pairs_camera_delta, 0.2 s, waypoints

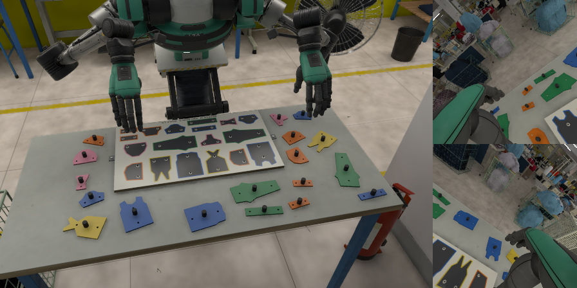R -214 -81 909, 0 74 68, 19 67 -72, 96, tips 15 -12 123, 21 106 124, 4 106 125, -13 107 122, -28 104 102. L 249 -123 955, 0 74 68, -19 -67 72, 96, tips 15 12 123, 21 -106 124, 4 -106 125, -12 -107 122, -28 -104 102. Base. Camera 783, 0 -74 -68

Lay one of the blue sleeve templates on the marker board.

R: position x=+0 y=-1 z=+0 | L: position x=+0 y=+0 z=+0 rotation rx=-0.1 ry=+0.0 rz=+0.0
